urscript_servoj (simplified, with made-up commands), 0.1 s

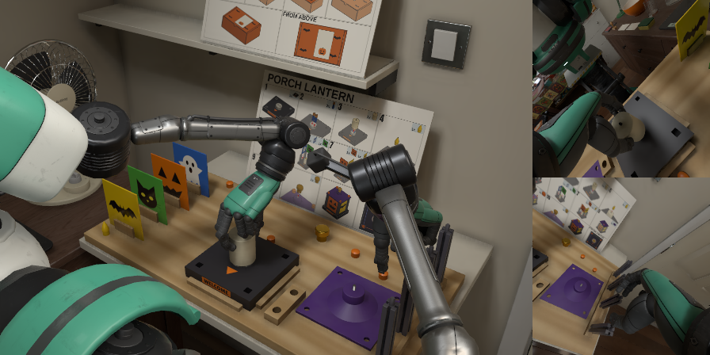R joints 77 75 -53 120 -112 81 -135, 492 -292 1045, -1 0 -100, 100 -6 -1, 40, tips 15 19 124, 24 74 125, 6 74 125, -10 40 66, -22 39 60. L joints 102 -8 -112 34 127 -115 -153, 503 7 938, 0 1 -100, 96 -27 0, 44, tips 15 -16 124, 24 -75 125, 7 -75 125, -10 -43 56, -22 -42 51. Torso joints 241. Base. Camera -119 -508 1556, 69 51 -52, 59 -81 0
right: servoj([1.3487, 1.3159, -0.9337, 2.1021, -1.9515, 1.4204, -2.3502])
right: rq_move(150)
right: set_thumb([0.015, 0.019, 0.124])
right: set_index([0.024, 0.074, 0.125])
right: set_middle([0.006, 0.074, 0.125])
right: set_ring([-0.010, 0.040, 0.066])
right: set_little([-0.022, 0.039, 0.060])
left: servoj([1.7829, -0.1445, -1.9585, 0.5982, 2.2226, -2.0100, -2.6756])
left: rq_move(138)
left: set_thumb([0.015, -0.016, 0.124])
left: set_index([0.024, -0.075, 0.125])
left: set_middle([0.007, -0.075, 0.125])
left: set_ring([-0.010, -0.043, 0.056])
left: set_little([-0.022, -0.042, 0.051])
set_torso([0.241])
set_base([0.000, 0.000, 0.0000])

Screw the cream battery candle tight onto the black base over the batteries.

right: servoj([1.3456, 1.3125, -0.9368, 2.0983, -1.9551, 1.4174, -2.3502])
right: set_little([-0.021, 0.039, 0.060])
left: servoj([1.7889, -0.1709, -1.9985, 0.5874, 2.2058, -2.0190, -2.7664])
left: rq_move(177)
left: set_thumb([0.015, -0.033, 0.121])
left: set_index([0.023, -0.065, 0.124])
left: set_middle([0.007, -0.066, 0.123])
left: set_ring([-0.011, -0.042, 0.056])
set_torso([0.242])
set_base([0.000, 0.000, -0.0004])
